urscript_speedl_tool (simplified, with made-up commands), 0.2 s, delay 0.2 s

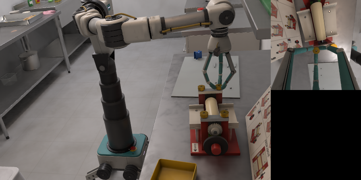R 251 554 1019, -1 100 0, -64 -1 77, 21, tips 0 -15 199, 16 10 199, -15 9 199. Base. Camera 727, -6 46 89, 99 13 0

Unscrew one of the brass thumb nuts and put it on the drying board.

speedl(in_tool([-0.003, 0.006, 0.000, -0.04, 0.00, -2.08]), a=5)
rq_move(246)
set_thumb([0.000, 0.005, 0.000])
set_index([-0.007, -0.005, -0.003])
set_middle([0.008, -0.005, -0.003])
set_base([0.000, 0.000, 0.00])
